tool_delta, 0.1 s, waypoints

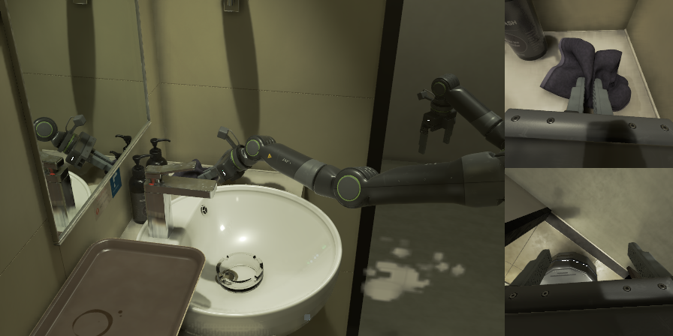R 599 907 1650, 0 100 0, 82 0 57, 110. L -134 844 1353, -75 59 29, 36 -1 93, 11. Camera 1704, 0 52 86, 100 0 0

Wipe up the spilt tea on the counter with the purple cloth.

R500499501 L493491499510498493495
